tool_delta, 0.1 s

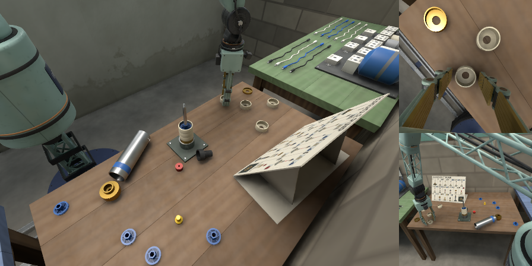R 126 553 739, 0 100 0, -4 0 -100, 69. Camera 584, 0 74 67, 100 0 0

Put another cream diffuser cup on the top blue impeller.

R500500500500500500473
